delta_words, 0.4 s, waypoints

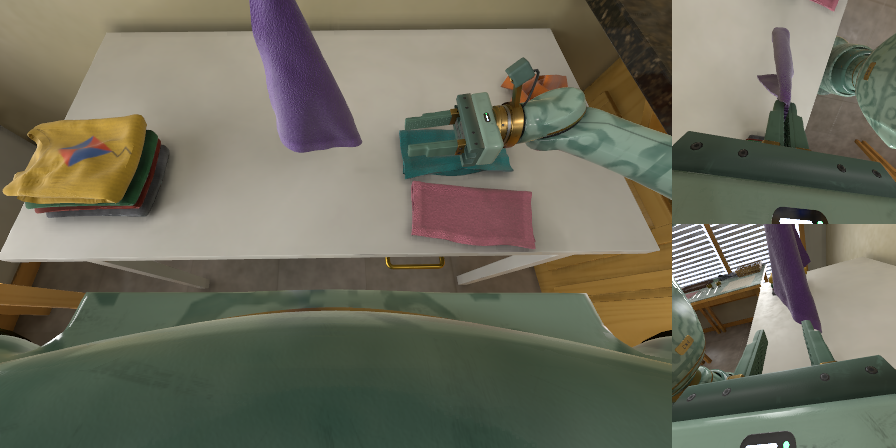R 132 343 293, -98 18 0, 0 1 100, 46. L -91 114 303, 14 99 0, 0 0 -100, 4. Base. Head 0 69. Camera 1292, 0 93 36, 100 0 0

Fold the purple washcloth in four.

R right 0 tipaway 0 L right 0 tipaway 0 open 2 B500500500
